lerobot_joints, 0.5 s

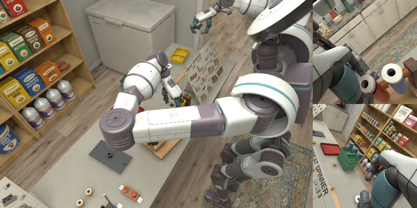R joints 147 99 -120 124 -78 52 165, 536 -411 1155, 15 14 -98, 77 61 20, 15, tips 24 33 133, 26 83 135, 9 54 93. L joints 109 43 -96 122 121 -98 -111, 428 129 1049, 0 0 -100, 98 -19 0, 29, tips 22 -24 153, 22 -90 154, 9 -56 78. Torso joints 508. Base. Camera 73 762 1907, 38 -53 -76, -85 -53 -6
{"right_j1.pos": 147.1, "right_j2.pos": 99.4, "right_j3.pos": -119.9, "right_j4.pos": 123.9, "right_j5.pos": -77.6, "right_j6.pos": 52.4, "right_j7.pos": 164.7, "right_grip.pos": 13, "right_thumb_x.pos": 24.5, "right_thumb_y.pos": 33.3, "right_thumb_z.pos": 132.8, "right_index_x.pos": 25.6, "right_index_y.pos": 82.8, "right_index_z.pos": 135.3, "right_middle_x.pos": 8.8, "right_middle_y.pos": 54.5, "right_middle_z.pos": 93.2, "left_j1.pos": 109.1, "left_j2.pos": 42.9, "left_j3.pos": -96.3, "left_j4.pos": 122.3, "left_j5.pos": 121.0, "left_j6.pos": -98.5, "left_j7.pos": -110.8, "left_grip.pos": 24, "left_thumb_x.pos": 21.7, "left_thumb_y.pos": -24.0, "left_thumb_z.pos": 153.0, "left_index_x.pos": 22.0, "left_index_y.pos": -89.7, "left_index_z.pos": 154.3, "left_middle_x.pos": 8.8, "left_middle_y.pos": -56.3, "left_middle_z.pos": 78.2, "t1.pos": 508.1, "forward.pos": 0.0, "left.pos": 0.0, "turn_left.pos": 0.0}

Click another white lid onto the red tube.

{"right_j1.pos": 147.1, "right_j2.pos": 99.4, "right_j3.pos": -119.9, "right_j4.pos": 123.9, "right_j5.pos": -77.7, "right_j6.pos": 52.4, "right_j7.pos": 164.7, "right_grip.pos": 13, "right_thumb_x.pos": 24.6, "right_thumb_y.pos": 32.6, "right_thumb_z.pos": 133.4, "right_index_x.pos": 25.8, "right_index_y.pos": 83.5, "right_index_z.pos": 134.6, "right_middle_x.pos": 8.9, "right_middle_y.pos": 54.5, "right_middle_z.pos": 93.3, "left_j1.pos": 107.9, "left_j2.pos": 43.2, "left_j3.pos": -96.6, "left_j4.pos": 122.4, "left_j5.pos": 119.9, "left_j6.pos": -97.9, "left_j7.pos": -111.2, "left_grip.pos": 11, "left_thumb_x.pos": 22.7, "left_thumb_y.pos": -45.0, "left_thumb_z.pos": 148.9, "left_index_x.pos": 24.9, "left_index_y.pos": -68.5, "left_index_z.pos": 149.5, "left_middle_x.pos": 8.8, "left_middle_y.pos": -56.3, "left_middle_z.pos": 78.2, "t1.pos": 508.1, "forward.pos": 0.0, "left.pos": 0.0, "turn_left.pos": 0.0}
